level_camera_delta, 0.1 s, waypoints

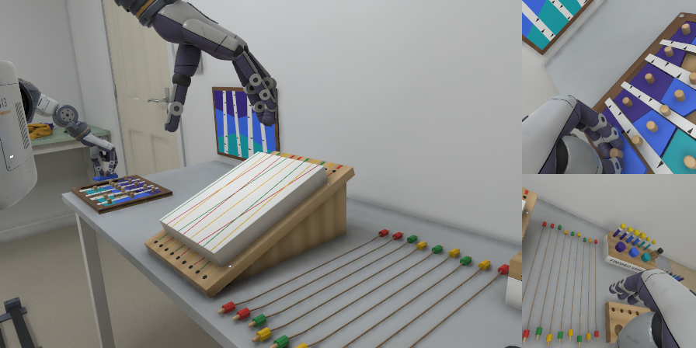R -56 66 511, 0 100 0, 97 0 24, 96, tips 15 -12 123, 21 106 124, 4 106 125, -13 107 122, -28 104 102. L -560 339 1366, -3 100 -4, -92 -5 -40, 5, tips 15 -36 125, 24 -56 126, 7 -56 125, -10 -41 63, -22 -40 58. Base. Camera 397, -1 27 96, 100 5 0

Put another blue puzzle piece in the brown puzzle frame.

R500500500 L500516500504504508495t501496499i499503499m500500499r500501501l500500500 B500500500
